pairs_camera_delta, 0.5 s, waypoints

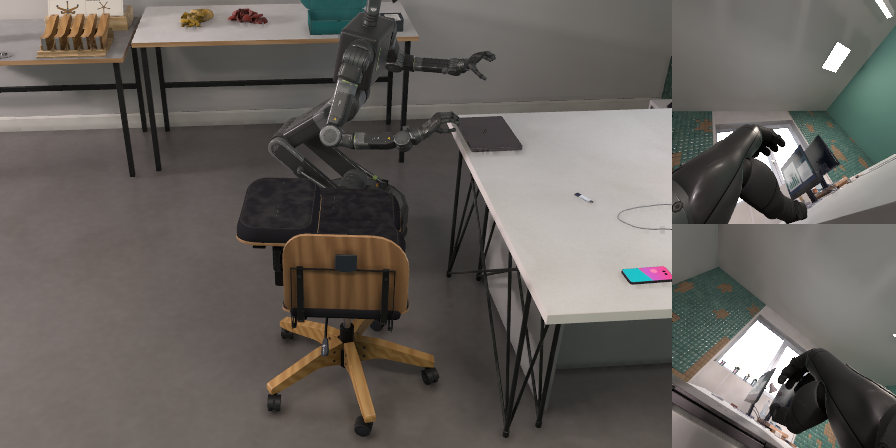R 487 -408 3233, 97 14 22, 23 -85 -47, 29, tips 15 26 124, 21 69 125, 4 69 125, -13 70 122, -27 72 109. L 701 -721 3652, 61 59 -53, -14 74 66, 84, tips 15 3 124, 21 -96 125, 4 -97 125, -13 -97 122, -28 -97 106. Base. Camera 2197, 1 -85 -53

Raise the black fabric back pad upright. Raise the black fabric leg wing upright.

R: position x=-56 y=+10 z=-177 rotation rx=+1.2 ry=+23.8 rz=-14.9 grip=+1 thumb thumb_x=+0 thumb_y=-1 thumb_z=+0 index index_x=+0 index_y=+1 index_z=+0 middle middle_x=+0 middle_y=+0 middle_z=+0 ring ring_x=+0 ring_y=+0 ring_z=+0 little little_x=+0 little_y=+0 little_z=+0 | L: position x=+0 y=+0 z=+0 grip=-1 thumb thumb_x=+0 thumb_y=+0 thumb_z=+0 index index_x=+0 index_y=+0 index_z=+0 middle middle_x=+0 middle_y=+0 middle_z=+0 ring ring_x=+0 ring_y=+0 ring_z=+0 little little_x=+0 little_y=+0 little_z=+0 | base forward=+0 left=+0 turn_left=+0.0
